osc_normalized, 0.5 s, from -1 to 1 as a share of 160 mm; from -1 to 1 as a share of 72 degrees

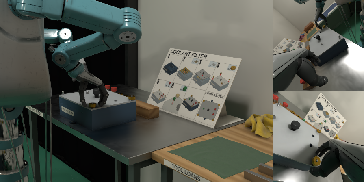R 305 -117 108, 0 0 -100, 94 -34 0, 46, tips 15 16 124, 24 77 125, 6 77 126. L 439 228 123, 0 0 -100, -16 99 0, 50, tips 15 -14 124, 22 -79 125, 4 -79 125. Base. Camera -445 -1349 511, 60 76 -24, 79 -62 0

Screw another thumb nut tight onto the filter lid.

[-0.004, 0.001, -0.004, -0.006, -0.002, 0.575, 0.05, 0.000, 0.000, 0.000, 0.000, 0.000, 0.000, 0.000, 0.000, 0.000, 0.000, 0.000, 0.000, 0.000, 0.000, 0.000, -0.05, 0.000, 0.000, 0.000, 0.000, 0.000, 0.000, 0.000, 0.000, 0.000, 0.000, 0.000, 0.000]
